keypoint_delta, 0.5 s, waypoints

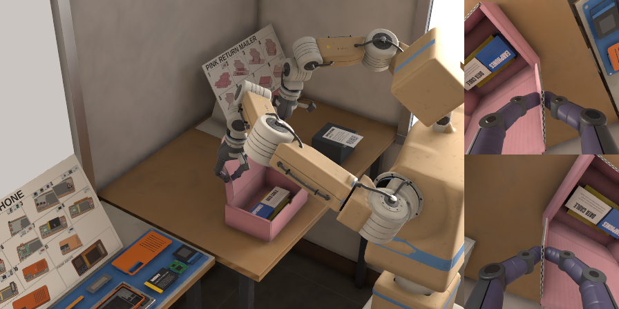R 130 1146 1758, -22 97 5, -9 3 -100, 0, tips 0 -5 145, 0 9 146. L -10 1147 1544, -13 97 20, -92 -4 -40, 0, tips 0 6 146, 0 -7 146. Base. Camera 2135, 0 57 82, 100 0 0

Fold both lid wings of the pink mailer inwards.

R485501467531502513511502520t500518490i500474485 L518496530505505462493504478t500480489i500524485 B500500500
